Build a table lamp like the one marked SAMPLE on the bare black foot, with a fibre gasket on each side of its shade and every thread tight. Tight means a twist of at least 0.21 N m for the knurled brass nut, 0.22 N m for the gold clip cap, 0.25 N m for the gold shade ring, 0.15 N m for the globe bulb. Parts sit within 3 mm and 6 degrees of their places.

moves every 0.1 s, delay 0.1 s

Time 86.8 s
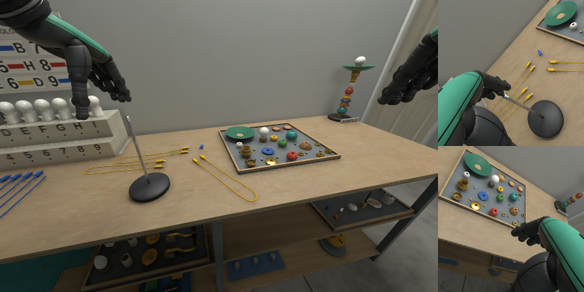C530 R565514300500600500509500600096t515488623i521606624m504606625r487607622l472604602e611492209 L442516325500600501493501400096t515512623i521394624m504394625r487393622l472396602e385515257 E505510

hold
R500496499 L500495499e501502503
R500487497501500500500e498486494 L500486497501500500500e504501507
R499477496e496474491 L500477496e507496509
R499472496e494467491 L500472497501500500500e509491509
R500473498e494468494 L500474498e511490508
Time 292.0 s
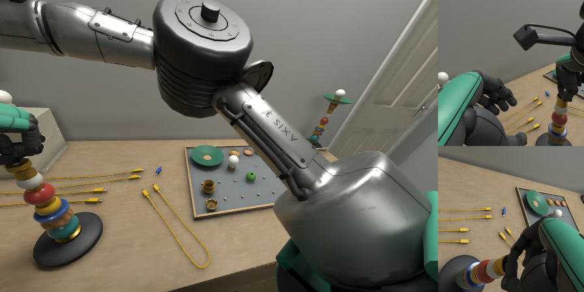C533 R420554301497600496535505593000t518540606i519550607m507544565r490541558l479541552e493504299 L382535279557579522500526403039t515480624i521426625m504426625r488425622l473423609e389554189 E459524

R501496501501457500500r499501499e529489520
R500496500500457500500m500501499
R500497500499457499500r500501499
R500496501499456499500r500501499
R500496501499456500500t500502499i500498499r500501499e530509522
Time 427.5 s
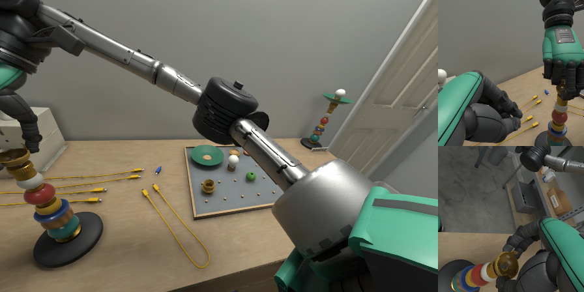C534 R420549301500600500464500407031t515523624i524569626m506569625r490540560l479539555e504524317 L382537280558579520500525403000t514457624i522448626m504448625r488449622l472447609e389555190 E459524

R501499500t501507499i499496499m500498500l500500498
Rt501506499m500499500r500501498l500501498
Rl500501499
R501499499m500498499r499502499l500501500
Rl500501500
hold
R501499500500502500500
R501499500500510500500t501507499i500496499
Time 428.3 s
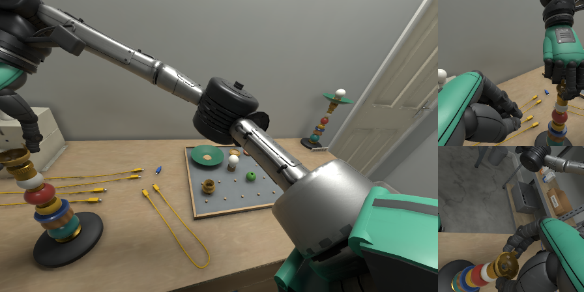C534 R421549301500600500464500407033t515522624i523570626m506570625r490542558l478541553e504524317 L382537280558579520500525403000t514457624i522448626m504448625r488449622l472447609e389555190 E459524

R501499499501521500500m500497499e521497512
R501499499501538500500t502508498l500501499
R501500499500552500500t502509498i500496499r500501499
R501500499500557500500t503510498i499495499m500496499e540480511
R501500499500557500500t503513498i499493499m500495499r500501499
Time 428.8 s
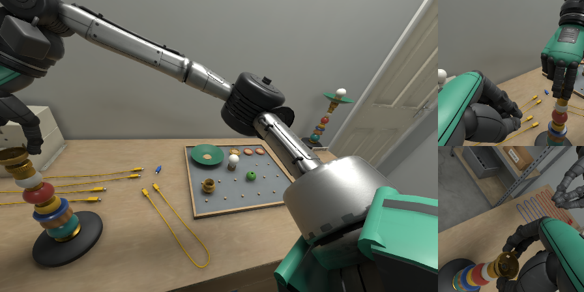C534 R421549301501600501411501455032t514523624i524569625m506570625r490543557l478542552e521519324 L382536279558579520500525403000t514457624i522448626m504448625r488449622l472447609e389554190 E459524

R500500499501555501500m500494499
R500501499501554501500m500494498l500500499e506467490
R500501499501555500500t504511498r500500499
R500501499501558500500t504509498i499495499m500496499
R500502500501560500500t504507499m500497499e469470471
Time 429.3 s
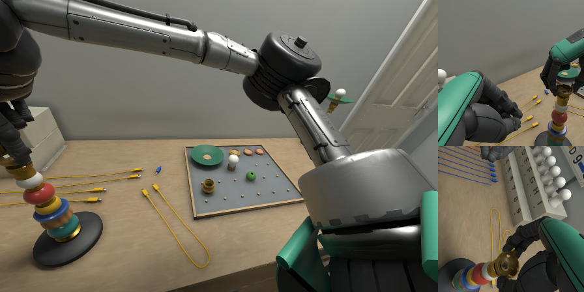C534 R421548300500600499415501552031t514524624i524570626m506570625r490543556l478542551e521503318 L382537280558579520500525403000t514457624i522448626m504448625r488449622l472447609e389554190 E459524

R500501500502561500500t503506499i499496499
R500501500502561499500t503506499r500500501l501500501
R499501500502561499500e453494462
R499501500501561499500t502508498i499495499
R499500499501560500500t502510498i499495499m500497499e452521469
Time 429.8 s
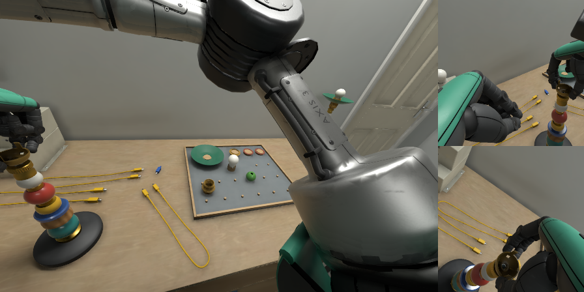C534 R420549301500600500497500600032t515522624i524569625m506570624r490543557l478542552e504496304 L382537280558579520500525403000t514457624i522448626m504448625r488449622l472447609e389555190 E459524

R500501499501550499500t503511498m500496499r500500499e464520473
R500501499501535499500t503512498i499494499m500495499l500500499
R500500499501520499500i499493499
Rt503512498m500494499
R500501500500502500500t503511498
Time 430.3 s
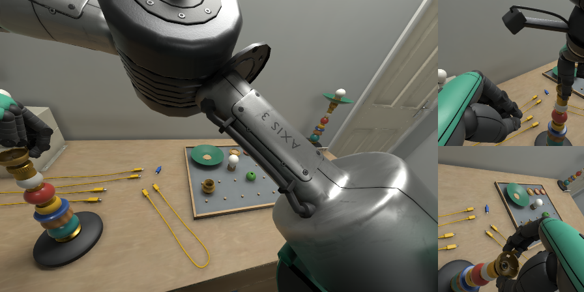C534 R420549301500600500560500580031t515524624i524570626m506570625r490543556l478542551e489501290 L382537280558579520500525403000t514457624i522448626m504448625r488449622l472447609e389554190 E459524

R500501500t503509498i499494498m500495498
Rt502507499i499495499m500496499
R500501500500497499500t501504499i500497499m500498499
R501500500500489499500t500501500i500499500m500499500e507499509
R501500500500476500500t500499500i500501500m500501500e516501523
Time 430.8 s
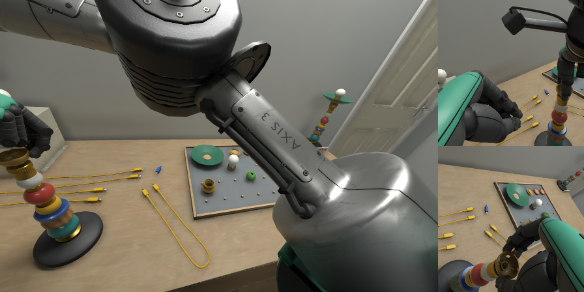C534 R421549301501600501555499583032t516522624i524570625m506570625r490543556l478542551e490501291 L382537280558579520500525403000t514457624i522448626m504448625r488449622l472447609e389554190 E459524

R500500501499458501500i500501500m500502500
R500500501499446500500t499499500i500502500m500503500e539486532
R501499500499441500500t499498500i500503500m500503500
R502499499500440500500t499496500i500506500m500504500r500499502l500499502
R501499500499440500500i500504500r500499504l500499503
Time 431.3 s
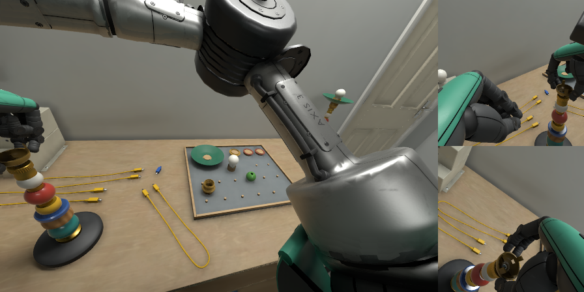C534 R420549301501600500465500594039t515520624i524574626m506574625r490542556l478541551e508499309 L382537280558579521500525403000t514457624i522448626m504448625r488449622l472447609e389555190 E459524

R500499501499439500500t500498500r500497505l501498506
R500499501499439500500r500499506l500500504e536524529
R501499500499440500500l500500502
R500499500498443500500r500501503l500500502
R500499501498444501500r500500502e503530512
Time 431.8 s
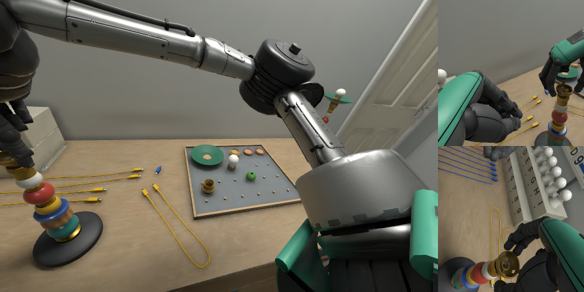C534 R421549300501600501402501521043t515518624i524576626m506576625r490541563l478540556e523508321 L382537279558579520500525403000t514457624i522448626m504448625r488449622l472447609e389554190 E459524

R499499501498445501500r500500502e490535507
R499498501498445501500l501500501
R500499500499443500500r500500501l501500501
R500500500499442500500
R500500499498454500500l500499501
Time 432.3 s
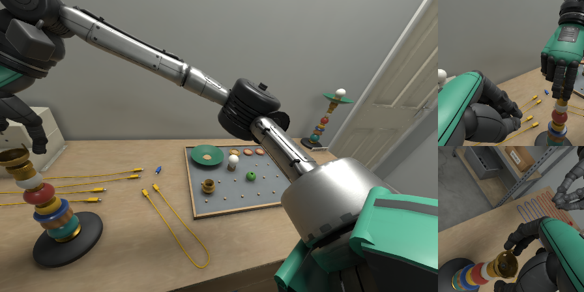C534 R421549301500600501439501421043t515518624i524576626m506576625r490541566l479540559e511526321 L382537280558579520500525403000t514457624i522448626m504448625r488449622l472447609e389554190 E459524

R500500499499470499500e473497484
R500500499500485499500
hold
R501500500500499500500
hold
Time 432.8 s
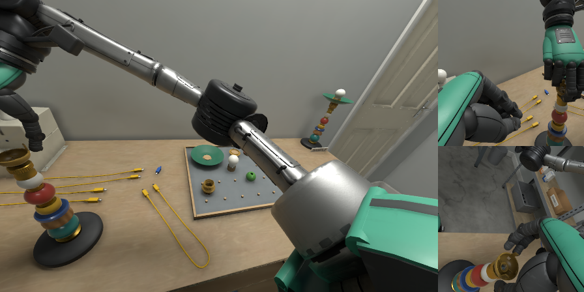C534 R420549301500600500464500407043t515518624i524576626m506576625r490540566l478539559e504525317 L382537280558579520500525403000t514457624i522448626m504448625r488449622l472447609e389554190 E459524

hold
hold
Rt500505500i500494500m500496501
R499500500499501499500
R499500500499508499500t500505500i500494500m500495500
R500500500500519500500t500501500i500498500m500499500
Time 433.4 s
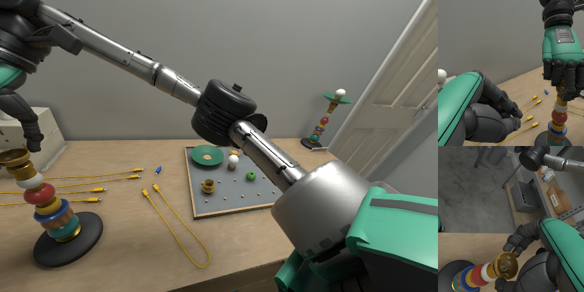C534 R420549301501600499462500408036t515521624i524571626m506572626r490540566l478539559e504525317 L382537280558579520500525403000t514457624i522448626m504448625r488449622l472447609e389555190 E459524

R501500500501537500500t501506499i499497499m500497499r500500499l501500499e535497519
R501500500501552500500t502512497i499494498m500495498r500500497l501500497
R501500499501557500500t502514497i499493498m500494498e542483514
R501500498501556501500r500500497l501500497
R500500498500555501500t502513498i499492499m500495499r500500497l501501497
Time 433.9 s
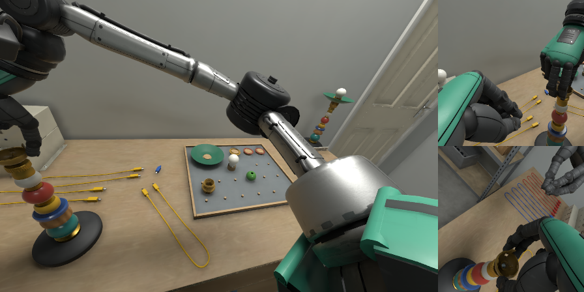C534 R421549301501600500407501463031t514524624i524570625m506569625r490540563l479539557e519521324 L382536279558579520500525403000t514457624i522448626m504448625r488449622l472447609e389554190 E459524

R500500499500555501500e507468492
R500500499501557500500r500500497l500500498
R500501499502559500500t504512498r500500497l500500498
R499501499502560500500t504509498i499495499m500497499e469470473
R499501499501560499500t504506499i499496499m500498499r500501498
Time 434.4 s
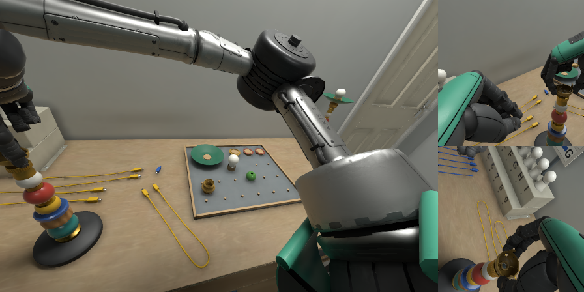C534 R421549301500600499421501561030t513524624i524569626m506569625r490540559l479540553e521506319 L382537279558579520500525403000t514457624i522448626m504448625r488449622l472447609e389554190 E459524

R499501500501561499500t504504499i499497499m500499499l500501499
R499501500502561499500m500499500r499502500l500501500e454492462
R499500499502561499500t504506499
R499500499501560499500t504510498i499496499m500497499r499501500
R500500499501550498500t504513498i499494499m500495499r500501499l500501499e464511466
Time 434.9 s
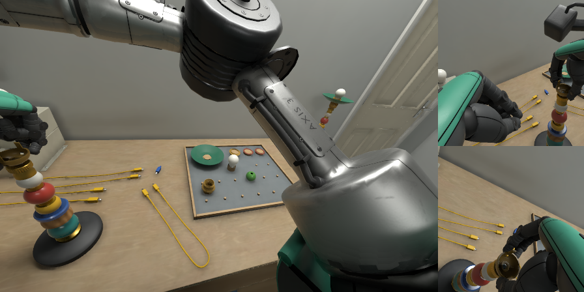C534 R420549301499600499530501595032t514523624i523569625m506570625r490542558l479541552e495501298 L382537279558579520500525403000t514457624i522448626m504448625r488449622l472447609e389554190 E459524

R500501499501535498500r500501498
R500500499501520499500t503513498i500493499m500495499
Rt503511498
Rt503509498
Rt503506499i499496499m500497499
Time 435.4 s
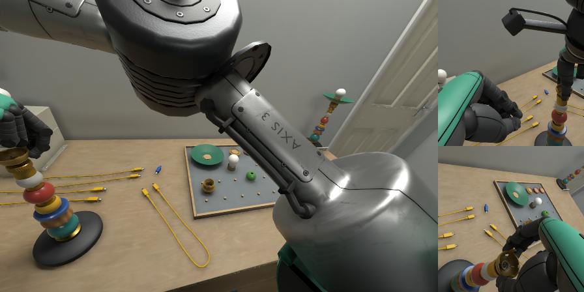C534 R421549301500600500560500580031t515524624i524569625m506569625r490543557l478542551e489501290 L382536279558579520500525403000t514457624i522448626m504448625r488449622l472447609e389554190 E459524

Rt502503499i499497499m500499499l500500501
R500500500500498500500t501503500i499498500m500499500r500500501
R500500500500490500500t500501500i500499500m500499500r500499500l501500500
R500500501499478500500t499500500i501500500m500500501r500500499l500500499e512501520
R500499501499460500500t500499500i501501500m500501500r500500499
R500499501499447500500t500498500i500502500m500502500e537488532
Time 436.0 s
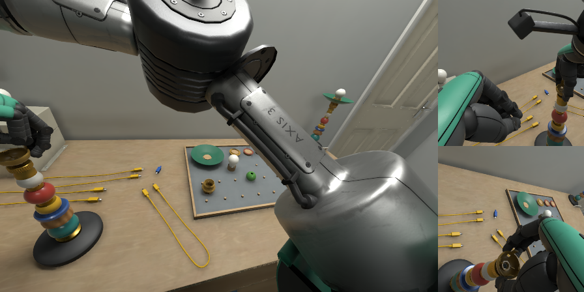C534 R420549301501600499540500592033t515522624i524570626m506570626r490542556l478542551e491501294 L382537279558579521500525403000t514457624i522448626m504448625r488449622l472447609e389555190 E459524

R501499500499441500500t500498500i500503500m500503500
R501499500499440500500t499496500i500506500m500505500r500499502l501499502
R501499500499440501500t499495500r500497503l501498503
R501499500499440501500t500498500i499503500r500499506l501498505e543518535
R501499500499439500500r500499504l500499503
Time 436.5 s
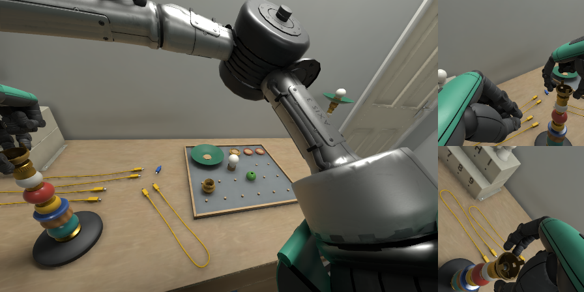C534 R420549301501600500437501578044t515517624i524576626m506576625r490540559l478540553e512500312 L382536279558579520500525403000t514457624i522448626m504448625r488449622l472447609e389554190 E459524

R500499500499440500500r500500503e528528524
R500500500498442501500r500500502l500500502
R500499500498444501500r500500502
R500499501498446500500r500500502e494526506
R499499500498447500500r500500502l501500502
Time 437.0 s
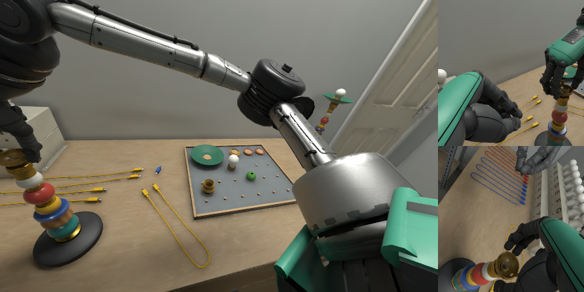C534 R421549301501600501403501474043t515518624i523576626m506576625r490540564l478539557e523517324 L382537279558579520500525403000t514457624i522448626m504448625r488449622l472447609e389554190 E459524

R499499500498445500500r500500502e470519493
R500500500498442500500
R500499499498451501500l500500501
R500500499499466500500
R500500500500482500500
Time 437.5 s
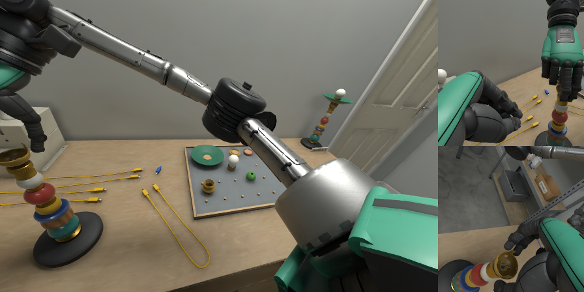C534 R420549301500600500455500411043t515518624i523576626m506576625r490540566l479539559e508524319 L382537280558579520500525403000t514457624i522448626m504448625r488449622l472447609e390554190 E459524

hold
R501500499500499499500
hold
hold
R500499500t500505500i500495500m500495500
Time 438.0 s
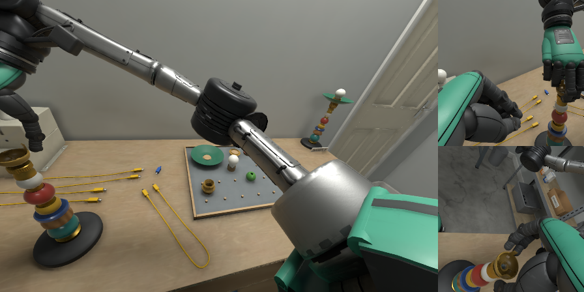C534 R420549301501600500464500407043t515518624i523576626m506576625r490540566l479539560e503525316 L382537280558579520500525403000t514457624i522448626m504448625r488449622l472447609e389554190 E459524

R500499500500502500500
R501499500500509500500t500505500i500494500m500495500e510497506
R501500500501519500500t500501500i500499500m500499500
R501500499501536500500t500505499i500498499m500498499r500500499l500500499
R501500499501552500500t501510498i499496499m500496499r500500497l501500497e542488518
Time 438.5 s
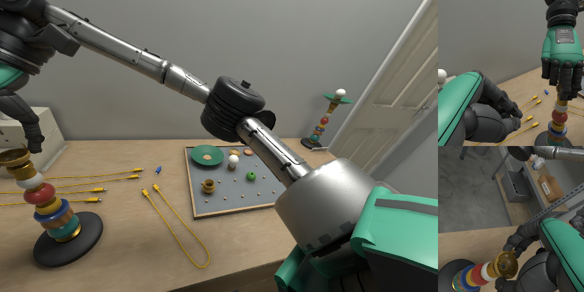C534 R420549301501600501438501421034t515522624i524571625m506571625r490540566l478539559e511524321 L382537280558579520500525403000t514457624i522448626m504448625r488449622l472447609e390554190 E459524

R501500499500557501500m500497499
R501500499500556501500t503511498i499495499m500496499r500500497l501501497
R500500498500555501500t503511498i500494499m500496498r500500497l501500498e519470497 Le499500500
R500500498501554501500l500500498
R500500499501555500500t504513497i500492498m500493498r500500497l500500498
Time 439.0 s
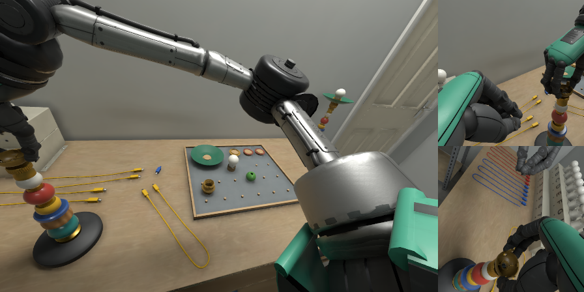C534 R421549301501600500401501511031t513524624i524570625m506570624r490540561l479539555e525510322 L382537279558579520500525403000t514457624i522448626m504448625r488449622l472447609e389554189 E459524

R499500499501557500500i499493499m500494499l500500498e482466478
R499500499502551500500r500501497l500501498
R499500499502536500500
R499500499501525500500t504511498i499494499r500501498l500501498
R499500499501521500500i499495499m500496499
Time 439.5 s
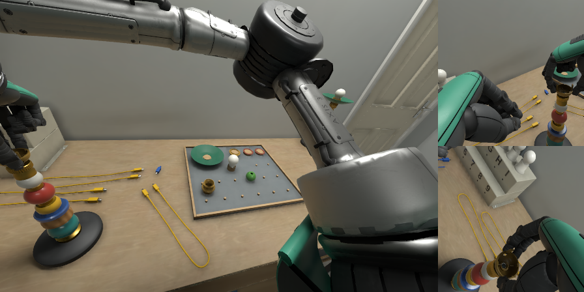C534 R421549301500600499433501575030t513524624i524569625m506569625r490541558l479540553e517500315 L382537279558579520500525403000t514457624i522448626m504448625r488449622l472447609e389554190 E459524

R499500499501520500500t504509499r500501499l500501499
R499500499501520499500i499496499m500497499l500501499e484493486
R499501500501529499500t504508499r499501499
R499501500501545499500t504507499r499501499
R499501499501557500500t504507499i500497499m500498499r499501500l500500501
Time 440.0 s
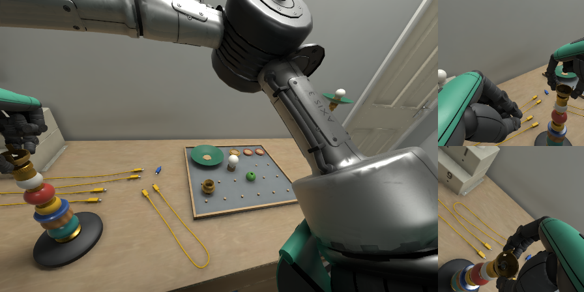C534 R420549301500600500474500597031t514523624i523569625m506569625r490542556l478542551e509497308 L382537280558579520500525403000t514457624i522448626m504448625r488449622l472447609e389554190 E459524

R498500499501560500500e453520469
R498500499501552499500r500500501e462519470
R499501499501537499500t504508498i499496499m500496499
R500500499501521499500t504510498i499495499
Rt503510498m500495499r500501499
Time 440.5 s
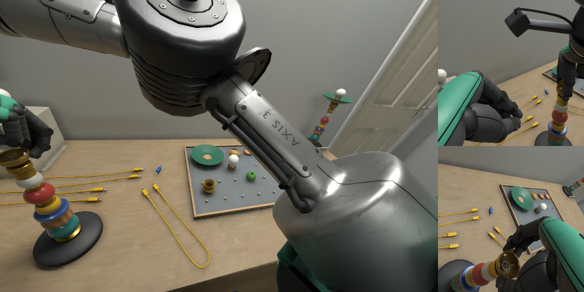C534 R421549301500600500559500581031t515524624i523570625m506570625r490542557l478542552e489502290 L382537279558579520500525403000t514457624i522448626m504448625r488449622l472447609e389554190 E459524

R500499500500502500500t503511498i499494499m500494498l501500499
Rt502512498
Rt502510498i500495499
R500500500500498500500t501506499i500497499m500497499
R500500500500490500500t500501500i500499500m500499500
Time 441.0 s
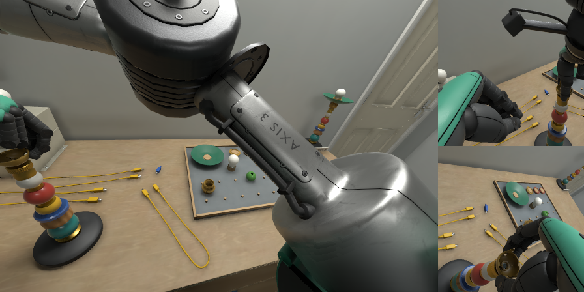C534 R420549301500600500560500580031t516524624i524569625m506569625r490543556l478542551e489501290 L382537279558579520500525403000t514457624i522448626m504448625r488449622l472447609e389554190 E459524

R500499501499478500500t500499500i500501500m500501500e513501520
R500499501499460500500t500499500i500501500m500502500
R500500501499447500500t500498500i500502500m500502500e537489533
R501499500500441500500t500498500i500503500m500503500
R501499500499440500500t500496500i500503500m500503500
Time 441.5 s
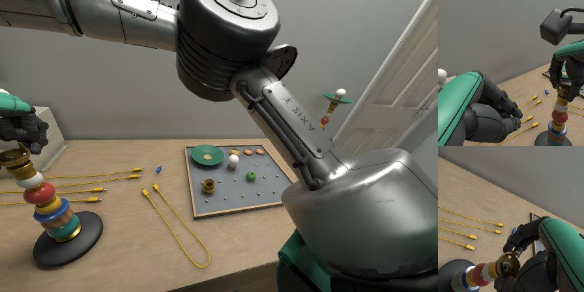C534 R420549301501600500488500599037t516520625i524572625m506572625r490543556l478542551e503498304 L382537279558579520500525403000t514457624i522448626m504448625r488449622l472447609e389554190 E459524

R501500500499440500500
R501500500499440500500t499498500i500502500m500502500r500499502l500500502e544518535
R501500500499439500500r500498506l500499503
R500499500498440500500r500499504l501498506e531528525
R500499500498442501500i500501500m500501500r500497504l501498505
